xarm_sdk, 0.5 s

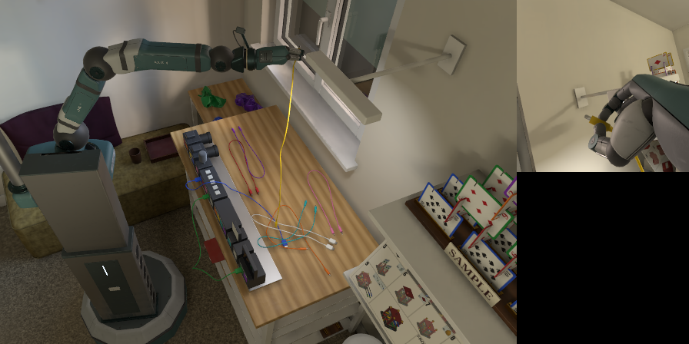R -10 -762 1677, 37 -87 -32, -72 -49 49, 0, tips 17 34 107, 19 53 108, 6 45 63. Base. Camera -1047 -469 2351, 65 -12 -75, -13 -99 4
arm.set_servo_cartesian([-9.9, -762.0, 1677.0, 123.1, -54.2, -4.8])
arm.set_gripper_position(2)
arm.move_thumb(17.4, 33.9, 106.7)
arm.move_index(18.8, 53.4, 108.4)
arm.move_middle(6.3, 45.0, 63.0)
base.move(0.0, 0.0, 0.0)

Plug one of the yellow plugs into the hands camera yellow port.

arm.set_servo_cartesian([-9.7, -761.7, 1677.0, 123.1, -54.2, -4.8])
arm.move_thumb(17.4, 46.0, 99.8)
arm.move_index(22.8, 37.4, 96.0)
arm.move_middle(6.3, 45.0, 63.2)
